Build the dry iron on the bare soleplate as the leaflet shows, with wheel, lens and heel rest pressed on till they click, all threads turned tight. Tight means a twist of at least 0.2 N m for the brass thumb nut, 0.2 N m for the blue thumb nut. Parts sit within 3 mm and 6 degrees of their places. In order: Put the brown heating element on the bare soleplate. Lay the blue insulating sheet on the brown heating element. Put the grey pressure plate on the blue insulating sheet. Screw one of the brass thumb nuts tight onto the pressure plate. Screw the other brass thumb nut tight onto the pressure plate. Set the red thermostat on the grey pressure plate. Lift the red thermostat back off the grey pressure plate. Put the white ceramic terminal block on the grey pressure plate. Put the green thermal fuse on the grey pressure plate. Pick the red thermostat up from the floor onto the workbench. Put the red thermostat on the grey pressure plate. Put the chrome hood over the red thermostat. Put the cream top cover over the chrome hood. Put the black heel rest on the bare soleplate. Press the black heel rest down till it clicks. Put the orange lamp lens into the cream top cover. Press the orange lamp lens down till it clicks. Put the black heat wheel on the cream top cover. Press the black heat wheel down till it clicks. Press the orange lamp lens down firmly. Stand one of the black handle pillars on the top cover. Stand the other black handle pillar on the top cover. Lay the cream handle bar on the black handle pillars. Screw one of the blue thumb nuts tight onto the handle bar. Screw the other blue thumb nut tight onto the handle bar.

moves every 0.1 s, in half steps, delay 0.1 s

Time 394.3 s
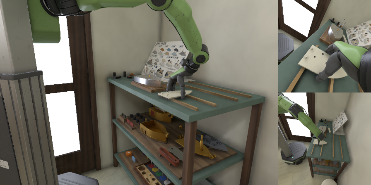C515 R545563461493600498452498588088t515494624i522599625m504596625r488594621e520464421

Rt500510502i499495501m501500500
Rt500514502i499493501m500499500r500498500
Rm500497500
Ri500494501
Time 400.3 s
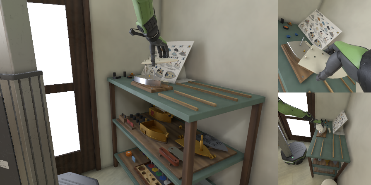C515 R524527487512598517559479578085t515496625i521597626m503595625r487593622e490453395

R474504590497544509500
R476498598494540514500
R480500596491534518500
R482504588491526519500
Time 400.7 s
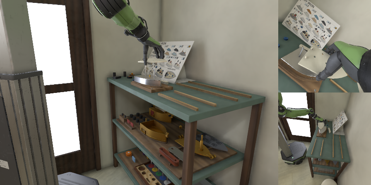C515 R518527507507599510581489558085t515497625i521597626m503595625r487593622e476474416

R486508569495520518500
R491510551498514515500
R496506526499508509500
hold
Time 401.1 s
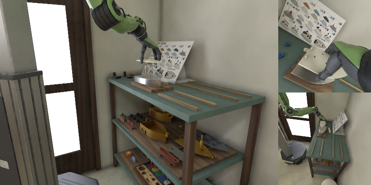C515 R516529519497600507588500548085t515497625i521597626m503595625r487593622e471479433

hold
hold
hold
R500500500i499494501m501497500
hold
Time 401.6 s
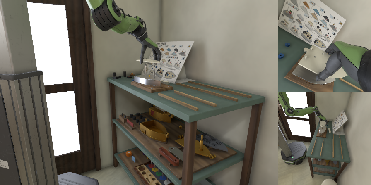C515 R516529518497600507588500548085t515497625i521597626m503595625r487593622e472479432

hold
hold
R500508500
R499516498502498499500
R497512499
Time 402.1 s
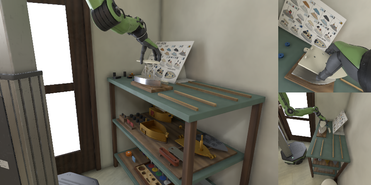C515 R516530518497600507587500549085t515497625i521597626m504595625r487593622e471479433

R500504500500500500500
R500500500
hold
hold
hold
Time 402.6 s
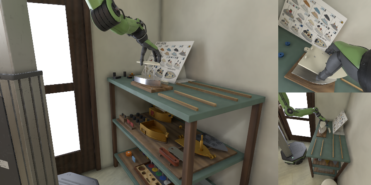C515 R516532518497600507587499549085t515497625i521597626m504595625r487593622e471479432

R498498501
R497500503
hold
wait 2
R500502500500500500500
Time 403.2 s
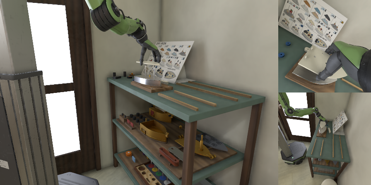C515 R516532519496600507587500549085t515497625i521597626m504595625r487593622e471479433

R500512500e499514498
R498522501e499524498
R497520499e499524498
hold
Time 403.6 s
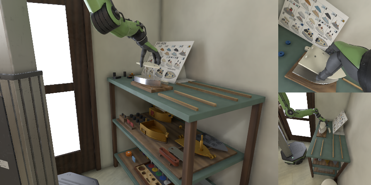C515 R516535518496600507587500549084t515497625i520597626m504595625r487593622e471483432

R500502500
hold
hold
Rt498510501i501494501r501498500
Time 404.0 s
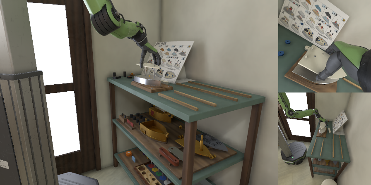C515 R516536518496600507587500549085t515497625i521597626m504595625r487593622e471483432

R498502501
R498512501e500514500
R498528501e500532500
R498542501e499542498
R498546501t500509501e500544500
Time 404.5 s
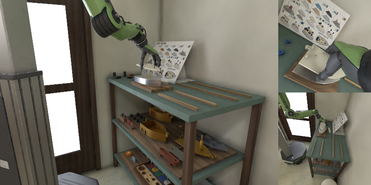C515 R516539519496600507587500549084t514497625i521597626m504595625r488594622e471486433

R498538501e499542498
R497522499e501528497
hold
R500500500
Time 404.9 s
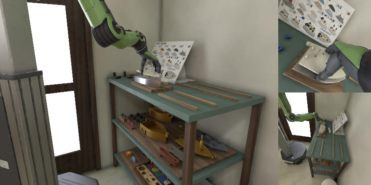C515 R516547519496600507587500549084t514497624i521597626m504595625r488594622e471495432

hold
hold
Rt501509502i499493501
R498500501496498501500
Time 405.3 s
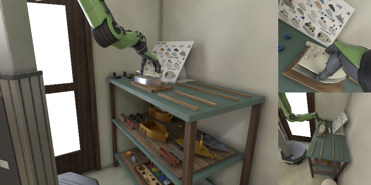C515 R516547518496600507587500549084t515497624i521597626m504595625r488594622e471495432

R498500501490498501500
R499502503490500501500
R498504501494500502500
R498506501
